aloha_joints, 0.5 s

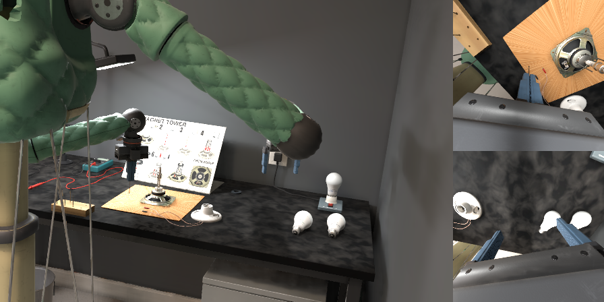R joints 13 57 -17 95 57 -90 -15, 672 -611 200, 0 0 -100, 47 -88 0, 110. L joints 19 11 -52 105 22 -108 101, 550 -87 127, 0 1 -100, 70 -72 -1, 1. Torso joints 931. Base. Camera -1024 -777 659, 95 21 -23, 23 -97 8
[0.332, 0.191, -0.916, 1.841, 0.386, -1.879, 1.765, 0.01, 0.218, 0.992, -0.300, 1.653, 0.999, -1.574, -0.256, 1.00, 0.931, 0.000, 0.000, 0.000]

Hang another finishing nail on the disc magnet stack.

[0.468, 0.033, -0.919, 1.566, 0.383, -1.814, 1.727, 0.00, 0.217, 0.993, -0.299, 1.656, 0.999, -1.575, -0.253, 1.00, 0.931, 0.000, 0.000, 0.000]
